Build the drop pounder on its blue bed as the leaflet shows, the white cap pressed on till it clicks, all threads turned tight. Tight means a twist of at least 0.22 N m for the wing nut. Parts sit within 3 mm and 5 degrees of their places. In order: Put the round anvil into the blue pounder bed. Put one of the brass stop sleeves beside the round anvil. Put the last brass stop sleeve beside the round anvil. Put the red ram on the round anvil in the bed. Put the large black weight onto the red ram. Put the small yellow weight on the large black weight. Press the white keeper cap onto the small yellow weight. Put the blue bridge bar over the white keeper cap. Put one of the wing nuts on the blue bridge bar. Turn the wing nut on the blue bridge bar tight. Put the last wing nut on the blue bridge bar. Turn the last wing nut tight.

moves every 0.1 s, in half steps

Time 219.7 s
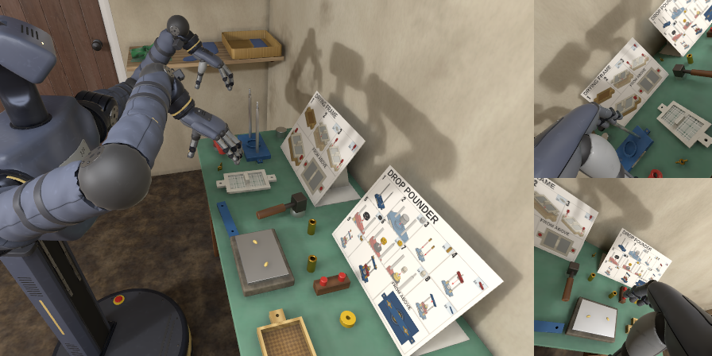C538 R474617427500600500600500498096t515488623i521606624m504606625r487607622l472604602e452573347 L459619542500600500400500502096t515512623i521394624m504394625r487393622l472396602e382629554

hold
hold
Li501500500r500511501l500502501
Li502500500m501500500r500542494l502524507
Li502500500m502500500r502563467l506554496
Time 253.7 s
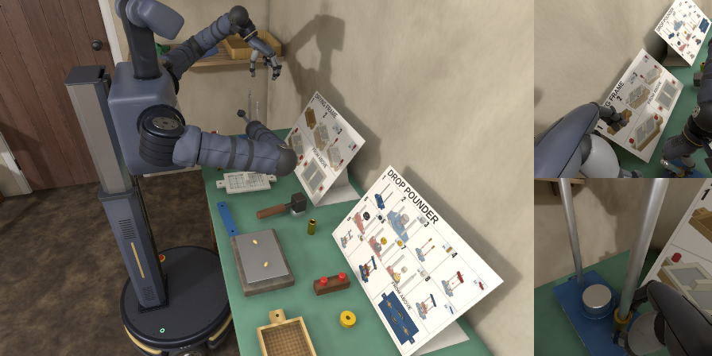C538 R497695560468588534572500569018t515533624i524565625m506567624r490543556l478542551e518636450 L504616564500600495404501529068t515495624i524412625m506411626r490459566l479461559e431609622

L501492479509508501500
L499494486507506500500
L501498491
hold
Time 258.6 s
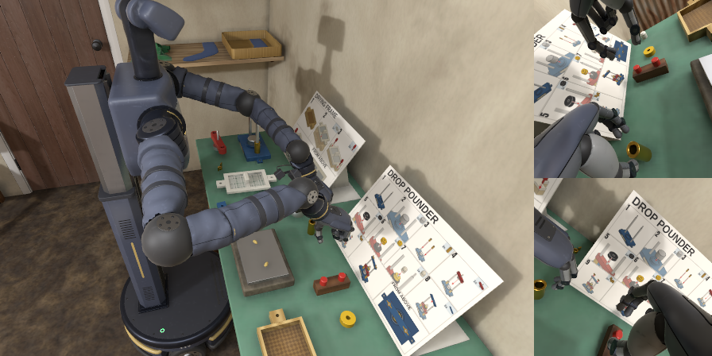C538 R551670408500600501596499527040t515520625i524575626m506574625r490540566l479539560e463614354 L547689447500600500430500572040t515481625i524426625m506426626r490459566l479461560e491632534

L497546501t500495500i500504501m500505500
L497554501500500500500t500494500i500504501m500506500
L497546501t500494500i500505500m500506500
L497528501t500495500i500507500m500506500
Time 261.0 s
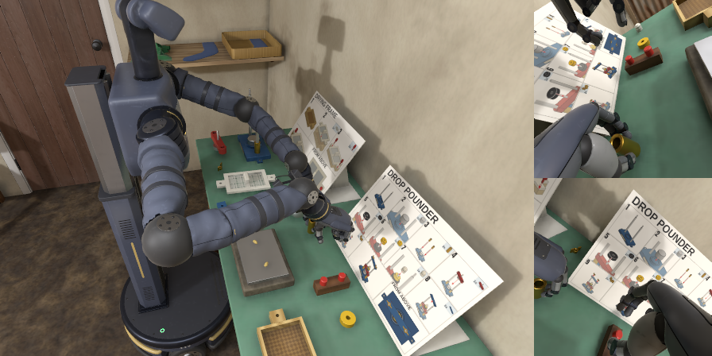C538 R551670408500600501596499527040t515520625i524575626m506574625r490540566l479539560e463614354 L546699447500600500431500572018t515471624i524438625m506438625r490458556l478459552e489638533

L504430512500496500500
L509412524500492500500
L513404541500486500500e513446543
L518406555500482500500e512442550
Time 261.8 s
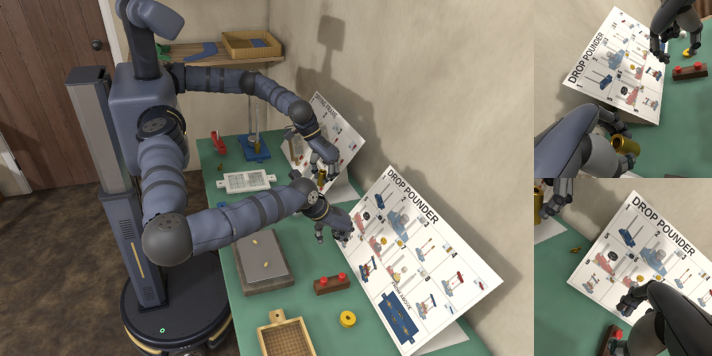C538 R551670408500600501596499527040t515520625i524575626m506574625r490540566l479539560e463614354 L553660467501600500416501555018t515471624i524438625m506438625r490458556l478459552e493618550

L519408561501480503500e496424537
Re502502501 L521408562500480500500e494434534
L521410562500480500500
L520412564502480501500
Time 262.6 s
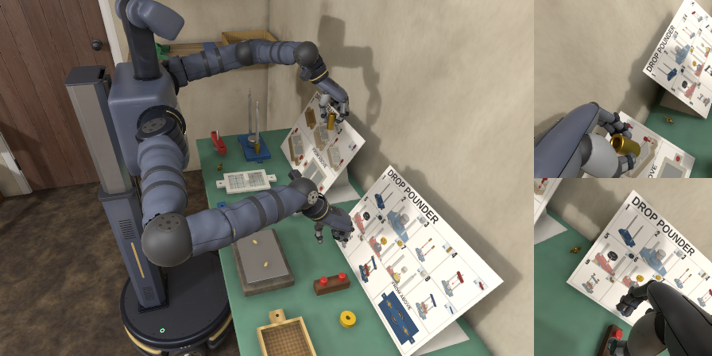C538 R551670408500600501596499527040t515520624i524575626m506574625r490540566l479539560e463614354 L560625497500600499403500526018t515471624i524438625m506438625r490458556l478459552e489596565

L496462603500476500500e471474562
L489476606502478501500e471496567
L484488607502480501500
L482496609500480500500
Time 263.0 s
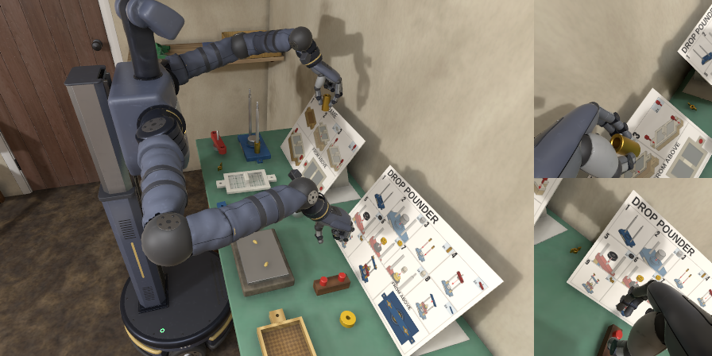C538 R551670408500600501596499527040t515520624i524575626m506574625r490540566l479539560e463613354 L557621520500600500400500510018t515471624i524438625m506438625r490458556l478459552e482594580

L481498611500480500500
L480500610500480500500
L481500608502480501500
L481500608502480501500e453498553
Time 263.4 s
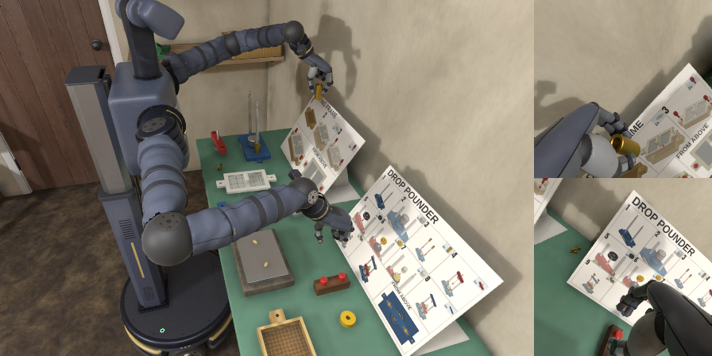C538 R551670408500600501596499527040t515520625i524575626m506574625r490540566l479539560e463613354 L554621544500600500400500494018t515471624i524438625m506438625r490458556l478459552e473597594

L481498608500478500500
L481496608500478500500
L481498608502480501500
L482500606500482500500
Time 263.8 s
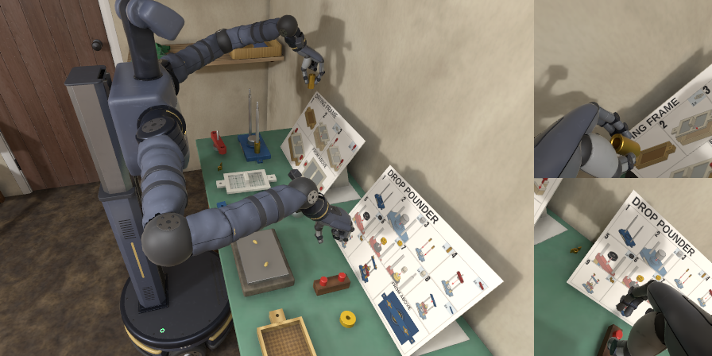C538 R551670408500600501596499527040t515520624i524575626m506574625r490540566l479539560e463614354 L550621567500600500402500479018t515471624i524438625m506438625r490458556l478459552e463597604

L484500591500484500500
L488498570500486500500e471496520
L494498536e485494509
L498498511502498501500
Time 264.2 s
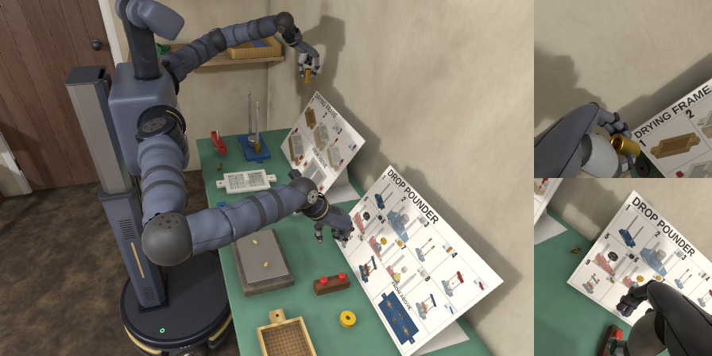C538 R551670408500600501596499527040t515520625i524575626m506574625r490540566l479539560e463614354 L548621580501600500404500471018t515471624i524438625m506438625r490458556l478459552e456598610

hold
hold
hold
hold
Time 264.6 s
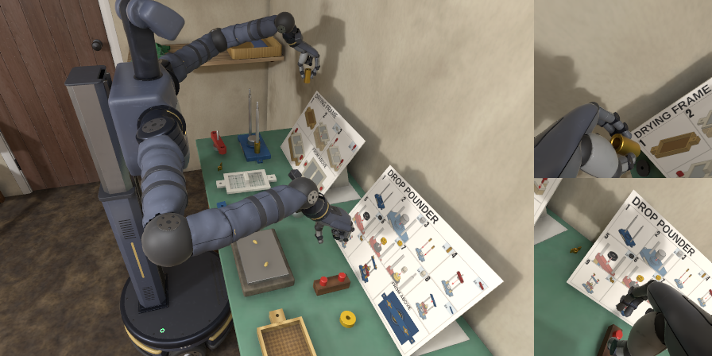C538 R551670408500600501596499527040t515520625i524575626m506574625r490540566l479539560e463614354 L548621580500600500404500472018t515471624i524438625m506438625r490458556l478459552e457598609

B496500503
B485500511
L496496500 B470499524
R491494499498500499500 L487492502 B456499535
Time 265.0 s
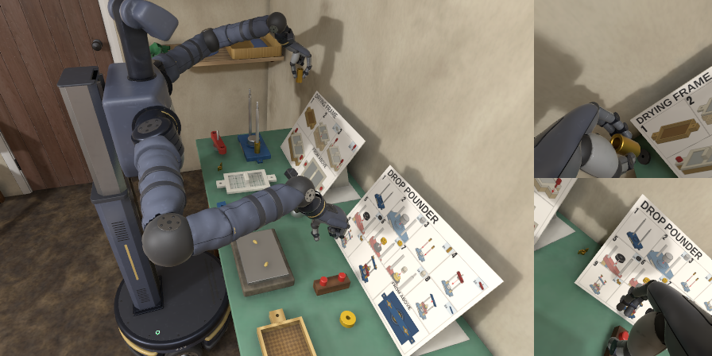C538 R548671412500600501595500531040t515520624i524575626m506574625r490540566l479539560e461614354 L536622584499600501406499467018t515471624i524438625m506438625r490458556l478459552e447598609

R487492502 L482490503499498497500 B447498541
R492494502 B443498544
B446498542
B455498535
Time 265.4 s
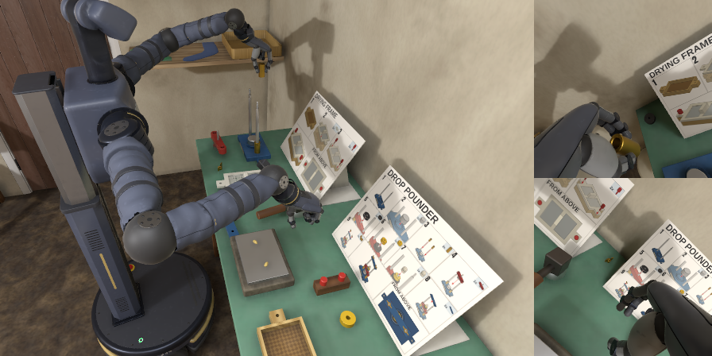C538 R532670423501600500590499543040t515520625i524575626m506574625r490540566l479539560e456614354 L498620591501600500411501455018t515471624i524438625m506438625r490458556l478459552e408598606

L508502498 B468499525
R506504499 B483500511
R506504499 L509504501
hold
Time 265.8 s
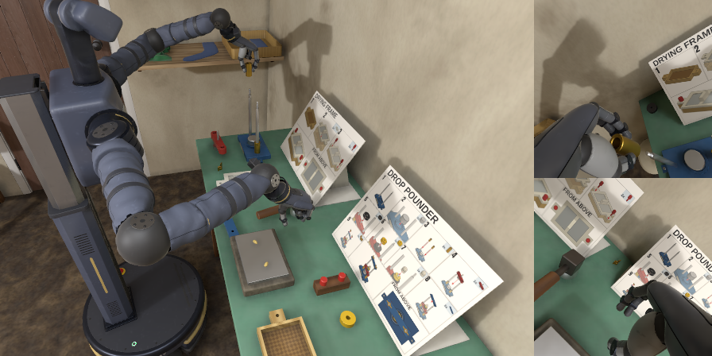C538 R528670425501600500589500546040t515520625i524575626m506574625r490540566l479539560e453614354 L489621592501600500412501452018t515471624i524438625m506438625r490458556l478459552e394598603

L507502500
hold
hold
hold
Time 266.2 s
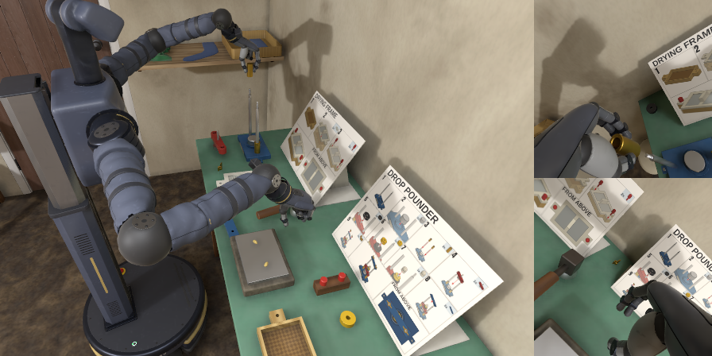C538 R528670425500600500589500546040t515520625i524575626m506574625r490540566l479539560e453614354 L489621592500600500412500452018t515471624i524438625m506438625r490458556l478459552e395598603

hold
hold
hold
L497514501
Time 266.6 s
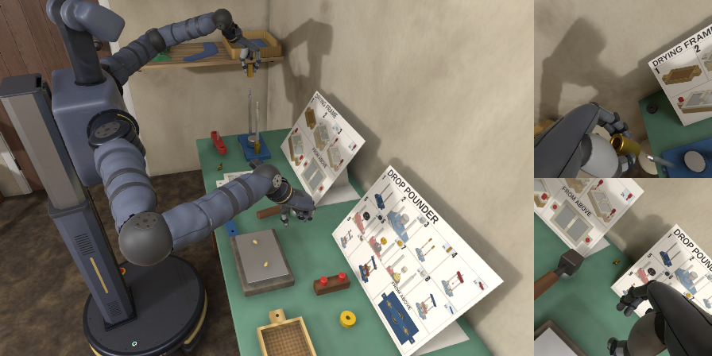C538 R528670425500600500589500546040t515520624i524575626m506574625r490540566l479539560e453614354 L490621592500600500412500452018t515471624i524438625m506438625r490458556l478459552e394598603

L498530503
L499538506
L500532504
L499518502
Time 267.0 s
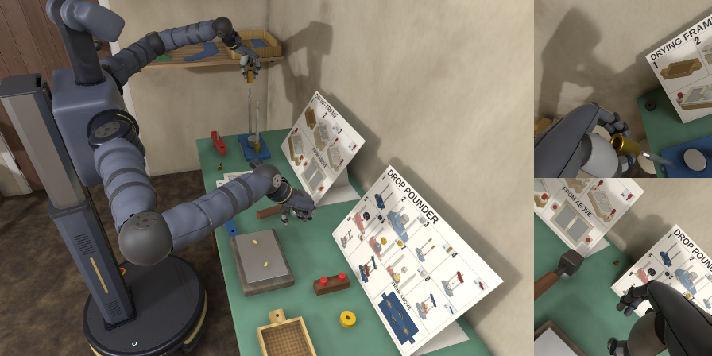C538 R528670425500600500589500546040t515520624i524575626m506574625r490540566l479539560e453614354 L490628593500600500412500452018t515471624i524438625m506438625r490458556l478459552e393602604

hold
hold
hold
L498520496
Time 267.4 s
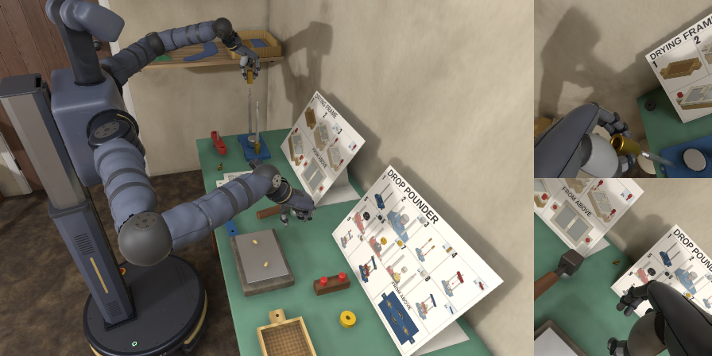C538 R528670425500600500589500546040t515520625i524575626m506574625r490540566l479539560e453614354 L490629593500600500412500452018t515471624i524438625m506438625r490458556l478459552e393602604

L497540493
L497548493
L498546499
L498546499
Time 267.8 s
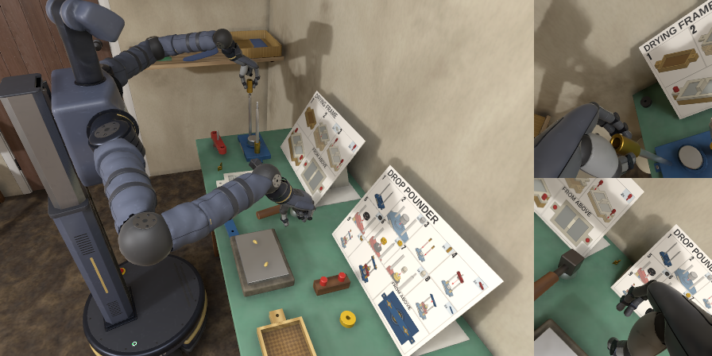C538 R528670425500600500589500546040t515520624i524575626m506574625r490540566l479539560e453614354 L489639592500600500412500452018t515471624i524438625m506438625r490458556l478459552e392606605

L500544500498498499500e496514502
L499542502492498498500e491514504
L496540502487500494500
L496536502478502489500
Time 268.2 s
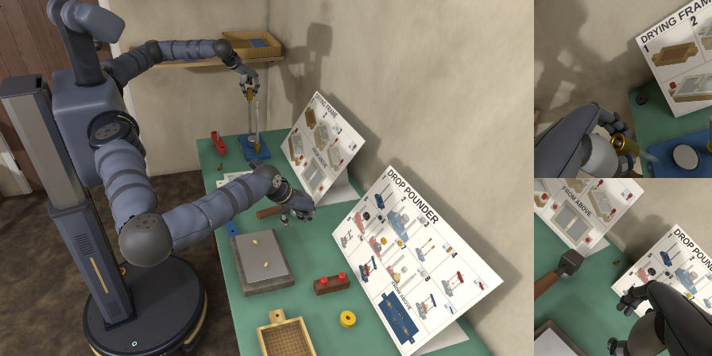C538 R528670425500600500589500546040t515520624i524575626m506574625r490540566l479539560e453614354 L489648593503600493413500451017t515470624i524438625m506437625r490458556l478459552e389610606

L496530502471500482500
L495528504466500479500
L495530504465500481500
L496532502465500481500
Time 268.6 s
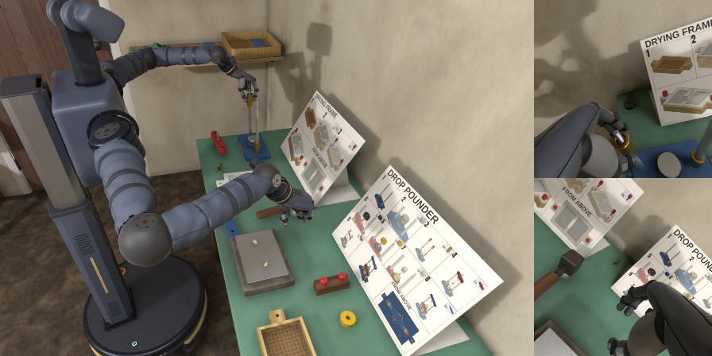C538 R528670425500600500589500546040t515520625i524575626m506574625r490540566l479539560e453614354 L489655593516594470413500451018t515470624i524438625m506437625r490458556l478459552e381617608

L494538501468500483500
L496556500480500487500
L498580499e492526498
L499600497
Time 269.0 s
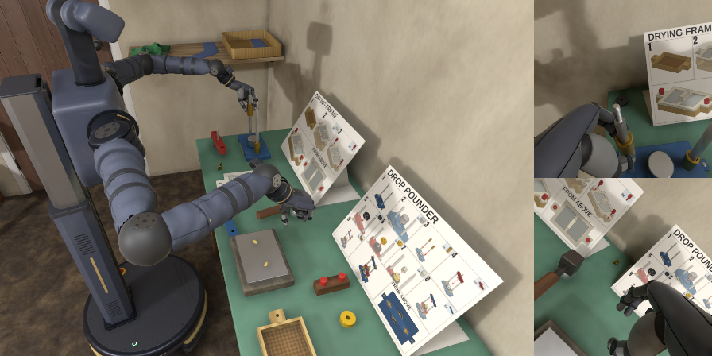C538 R528670425500600500589500546040t515520625i524575626m506574625r490540566l479539560e453614354 L489666593523588459413500451018t515470624i524438625m506437625r490458556l478459552e376624608

L498606496
L498606496
L498600496
L498578496
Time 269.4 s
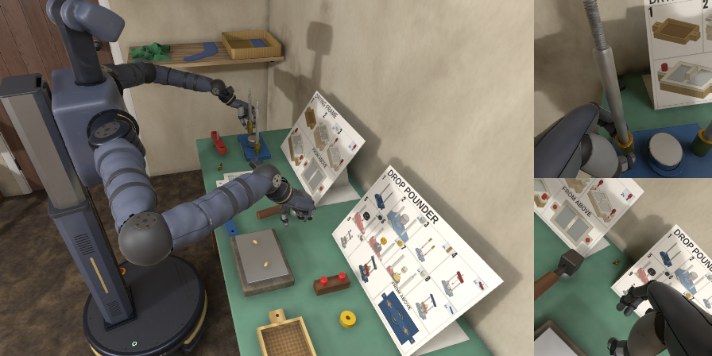C538 R528670425500600500589500546040t515520625i524575626m506574625r490540566l479539560e453614354 L489690593523588459413500451018t515470624i524438625m506437625r490458556l478459552e377632607

L498552496
L499526494
hold
hold
hold
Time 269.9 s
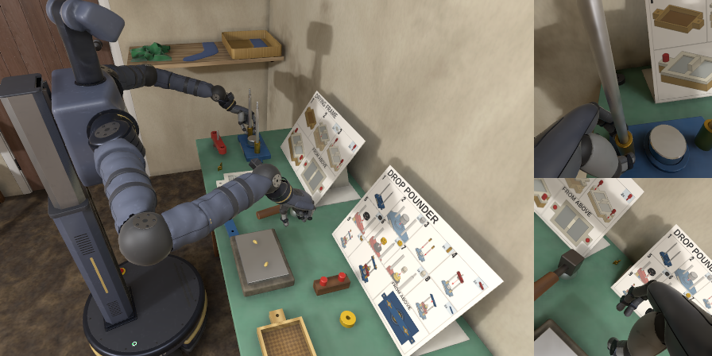C538 R528670425500600500589500546040t515520624i524575626m506574625r490540566l479539560e453614354 L489694593523588459413501451018t515470624i524438625m506437625r490458556l478459552e377635606

Lt502491498i499505499m500504499
L498498496t501500500i500499500m500501500
Lt500502500i500499500m500499500
Lt500503500i500498500m500498500
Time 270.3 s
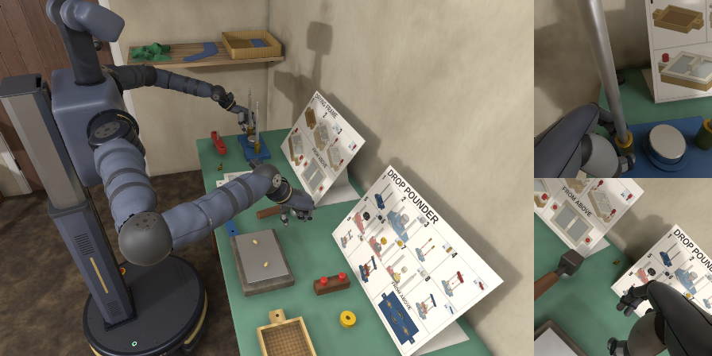C538 R528670425500600500589500546040t515520625i524575626m506574625r490540566l479539560e453614354 L489694593523588459413500451021t515471624i524435626m505435625r490458556l478459552e377635606

Lt500504500i500497500m500497500
L499496502t500508500i500491499m500493499r500501502l500500502
L490484517t500507500i500491499m501491499r501503503l500501504
L475472534503500502500t500502500i500497500m501496500r500501506l500501503e475474510
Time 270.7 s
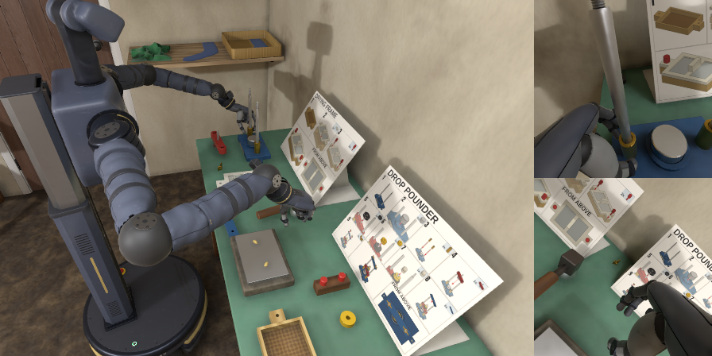C538 R528670425500600500589500546040t515520624i524575626m506574625r490540566l479539560e453614354 L487692595523588459413500451037t514479624i524427625m506426624r490460559l478460554e376634606

L451468533509502505500t500505500i500495500m501495500r500500504l501502503
L432468524515504509500r500500503l501501503
L416472507525506513500m500497500r500500502l501501503
L409474491531508514500r500500502
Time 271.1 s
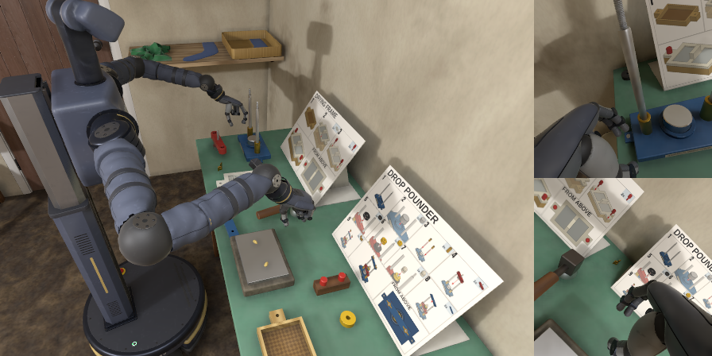C538 R528670425500600500589500546040t515520625i524575626m506574625r490540566l479539560e453614354 L472686599515595472411501454045t514483624i524423625m507423625r490460563l479461558e365627609

L417476468532508517500r500500502l500500502
L432478447532508517500r500500502
L453478424532508517500
L467478409532506517500
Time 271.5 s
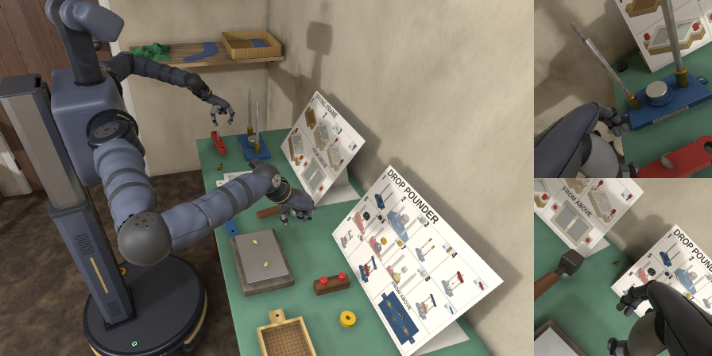C538 R528670425500600500589500546040t515520624i524575626m506574625r490540566l479539560e453614354 L458682590505600492409501459046t514483624i524423625m506422625r490460565l478461559e357623609

L478482414528506515500e547498503
L486486431522506511500e552504499
L494492461512502507500e532504501
L497498486
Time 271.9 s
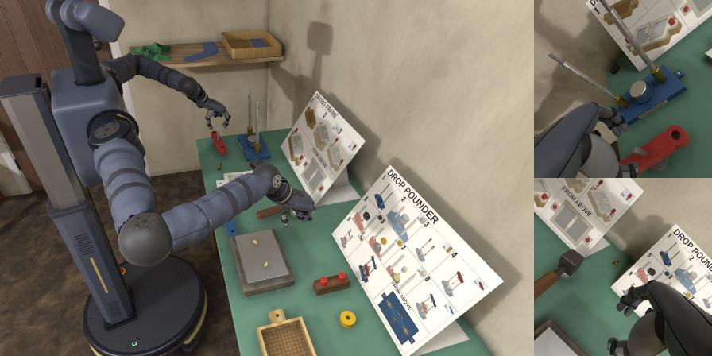C538 R528670425500600500589500546040t515520625i524575626m506574625r490540566l479539560e453614354 L454679576497600508408500461046t514483624i524423625m506422625r490460566l478461559e366624609

hold
hold
hold
hold
L501502498
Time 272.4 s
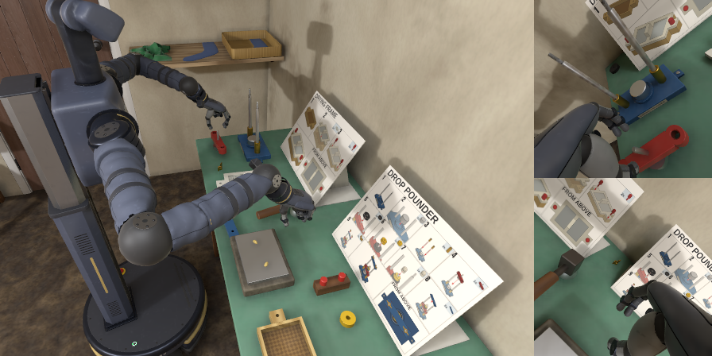C538 R528670425500600500589500546040t515520625i524575626m506574625r490540566l479539560e453614354 L454679576496600508408500461046t514483624i524423625m506422625r490460566l478461559e366624609

L501502498
L501502498
hold
hold
hold
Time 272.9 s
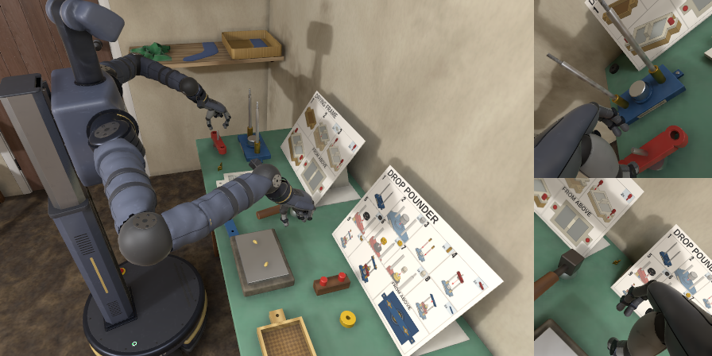C538 R528670425500600500589500546040t515520625i524575626m506574625r490540566l479539560e453614354 L455679576496600508408500461046t514483624i524423625m506422625r490460566l478461559e367624609

L497520501500502500500
L497542501
L496554502
L497554501t501496500i500504500m500503500
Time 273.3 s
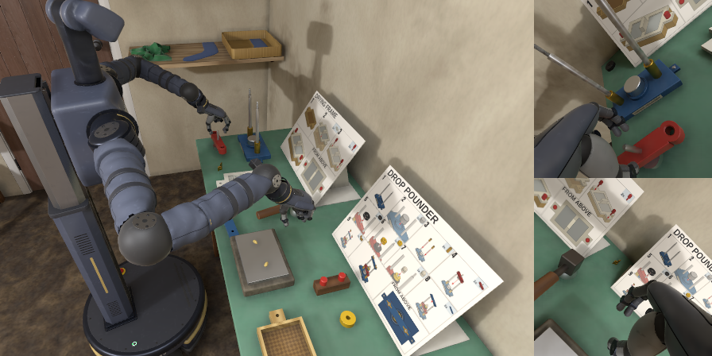C538 R528670425500600500589500546040t515520625i524575626m506574625r490540566l479539560e453614354 L454685576496600508407499462046t514483624i524423625m506422625r490460566l478461559e366627609

L497552501t501495500i500505500m500504500
L500548500i500505500m500504500
L500542500t500496500i500505500m500504500
L500538500t500497500i500504500m500504500
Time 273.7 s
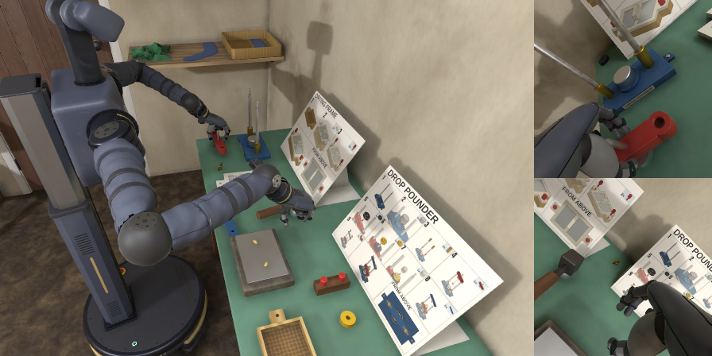C538 R528670425500600500589500546040t515520625i524575626m506574625r490540566l479539560e453614354 L454696576496600508407499462036t515479624i524428625m506427625r490460566l478461559e367632608

L500524500t500497500i500504500m500504500
Lt500497500i500504500m500504500
Lt500501500i500504500m500504500
Li500505500m500504500
Lt500493498i499503499m500502499
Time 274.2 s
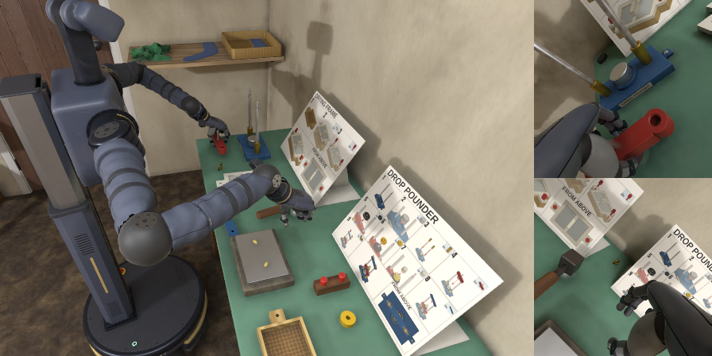C538 R528670425500600500589500546040t515520625i524575626m506574625r490540566l479539560e453614354 L454699576497600508407500462030t515478624i524433626m506432625r490460566l478461559e367633607

Lt502478494i498510497m499508497r500499498l501499498
Lt503466488i497516494m499514494r500500497
Lt504465487i498518494m499516493r500500497l501500497
Li498519494m500517493r500500497l500500498
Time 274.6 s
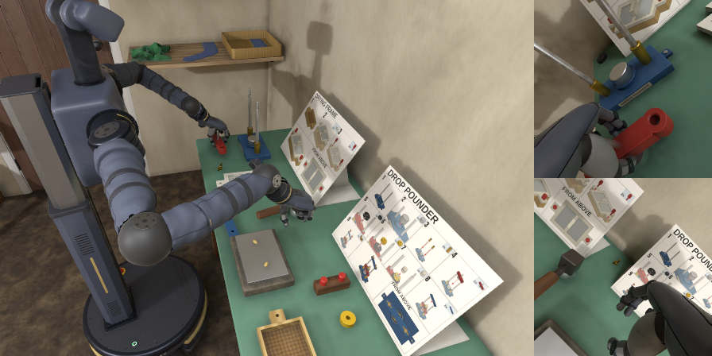C538 R528670425500600500589500546040t515520625i524575626m506574625r490540566l479539560e453614354 L454700576497600508407500462026t515474624i524433625m506433625r490460563l479460557e367633607

Lr500500497l500500498
Lr500500497l500500498
Lr500500497l500499498
L500500500
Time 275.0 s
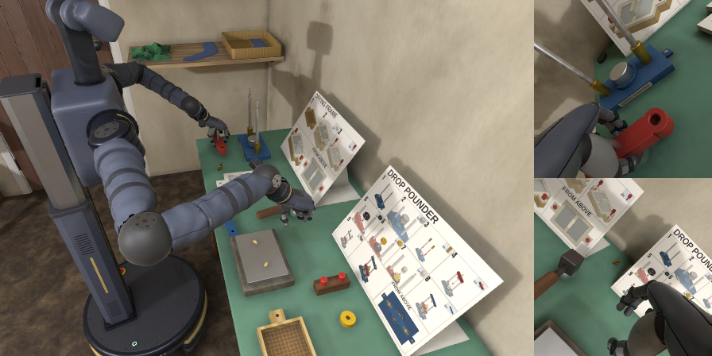C538 R528670425500600500589500546040t515520624i524575626m506574625r490540566l479539560e453614354 L454700576497600508408500462026t515474624i524433625m507433625r490460559l479460554e367633607

L500492500r500499498l500499498
L500482500
L500464500e497482505
L503444499r499499499l500499498e499474506
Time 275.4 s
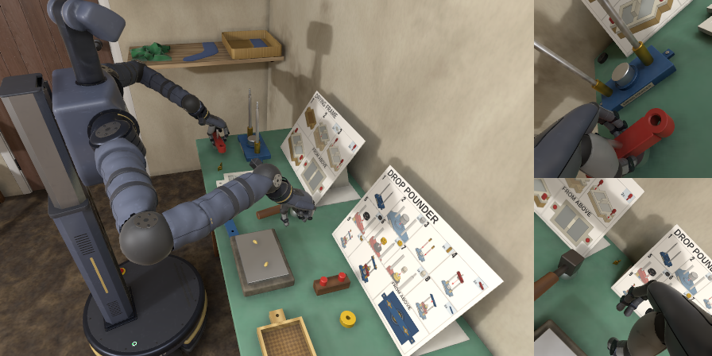C538 R528670425500600500589500546040t515520624i524575626m506574625r490540566l479539560e453614354 L454696577496600508408499462026t515474624i524434625m507433625r490459557l478459552e367632608

L508424498501502498500e503468507
L517406496501502498500e507466507
L536398499501504498500t503465486m498516493r500499499e526468504
L551398501500504500500e541470502
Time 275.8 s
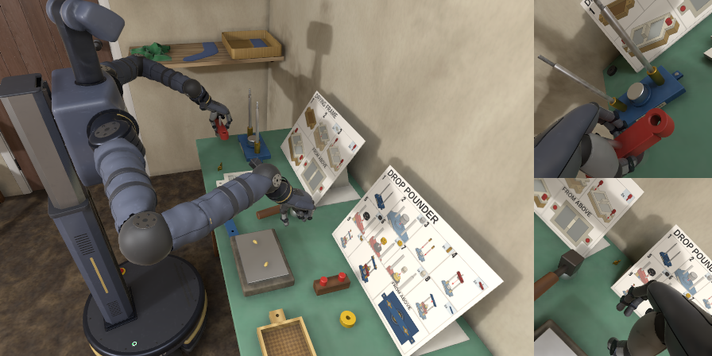C538 R528670425500600500589500546040t515520625i524575626m506574625r490540566l479539560e453614354 L459679577497600508407500464026t515474624i524434625m506433625r490458556l478458551e369625609

L558400501500504500500e549470500
L559398499500506500500e553466497
L558400498e554464496
L557398500501504498500e551464494
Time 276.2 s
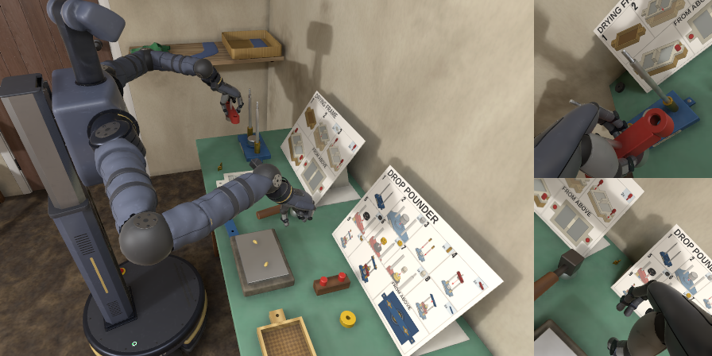C538 R528670425500600500589500546040t515520625i524575626m506574625r490540566l479539560e453614354 L472659577496600508406499467026t515474624i524434625m506433625r490458556l478458551e380619608

L557398500501506498500e553458490
L557400500
L559402499500504500500
L561406500501506498500
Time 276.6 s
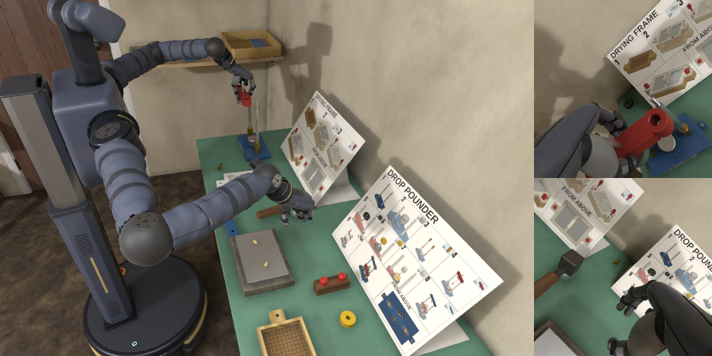C538 R528670425500600500589500546040t515520625i524575626m506574625r490540566l479539560e453614354 L483642577497600508405499470026t515474624i524433625m506433625r490458556l478458551e392611605

L559432499
L552460499501502498500
L532482498
L510488499
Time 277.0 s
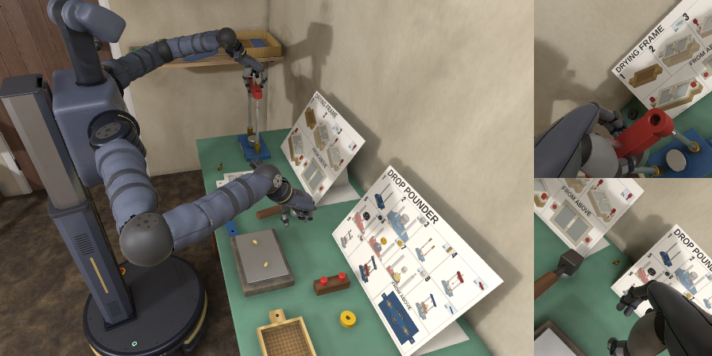C538 R529670425500600500589500546040t515520625i524575626m506574625r490540566l479539560e453614354 L495634577497600508404499473026t515474624i524433626m506433625r490458556l478458551e402607601

hold
hold
L497490498
hold
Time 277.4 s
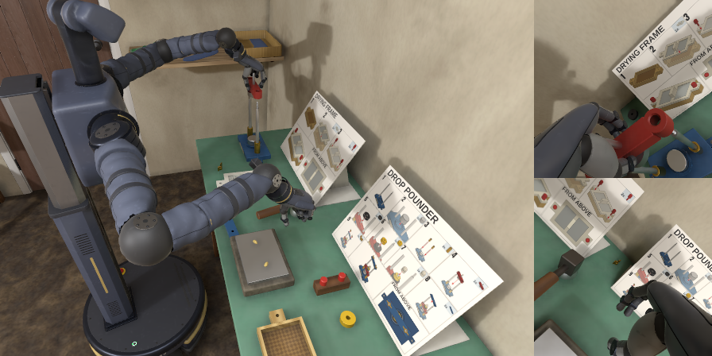C538 R528670425500600500589500546040t515520625i524575626m506574625r490540566l479539560e453614354 L494634577498600508404500472026t515474624i524433626m506433625r490458556l478458551e402607601

L497490498
L495488497
hold
hold
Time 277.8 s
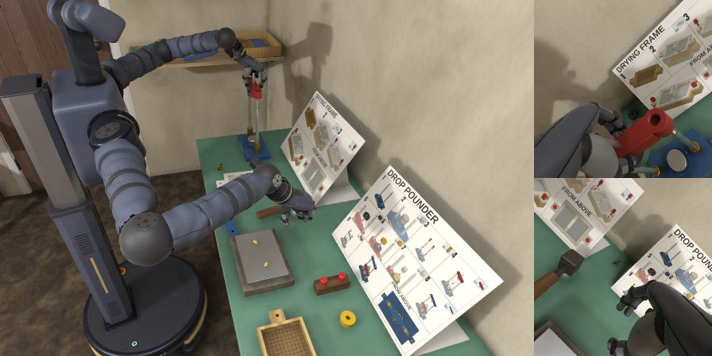C538 R528670425500600500589500546040t515520625i524575626m506574625r490540566l479539560e453614354 L494634577498600508404500472026t515474624i524433626m506433625r490458556l478458551e401607601

hold
hold
L498508496
L497526493
L496534495e492516505
